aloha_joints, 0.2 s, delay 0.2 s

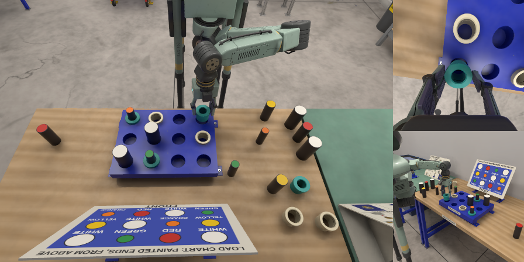R joints -66 110 69 129 -118 -93 -77, 560 -28 120, 0 0 -100, 17 -98 0, 57. Torso joints 619. Base. Camera 1078 -81 770, -54 3 -84, 2 100 3
[-1.150, 1.922, 1.207, 2.248, -2.065, -1.616, -1.351, 0.48, 0.619, 0.000, 0.000, 0.000]

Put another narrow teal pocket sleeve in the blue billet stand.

[-1.145, 1.917, 1.219, 2.250, -2.055, -1.609, -1.352, 0.40, 0.619, 0.000, 0.000, 0.000]
